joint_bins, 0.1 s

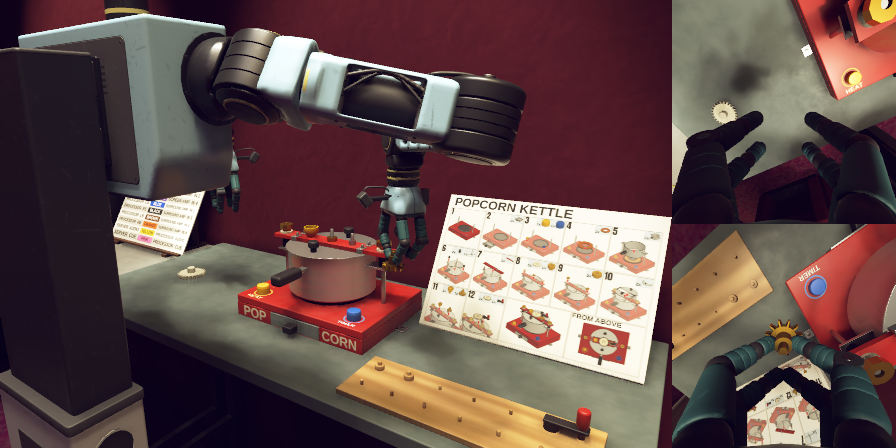R joints 58 71 -72 121 75 -85 -9, 393 -278 1014, -1 0 -100, 53 85 -1, 11, tips 19 -14 130, 19 13 130, -19 5 127, -19 -7 127. L joints 90 60 -100 120 -95 82 -60, 407 216 1052, 0 1 -100, -50 -86 -1, 41, tips 18 28 131, 19 -29 131, -19 -28 131, -19 28 131. Torso joints 839. Base. Camera -400 -687 1301, 79 56 -25, 57 -82 -1

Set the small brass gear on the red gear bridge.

133 112 129 119 128 120 134 0 128 128 128 128 128 128 128 128 128 128 128 128 128 128 128 128 128 128 128 92 128 128 128 128 128 128 128 128 128 128 128 128 128 128 128 128
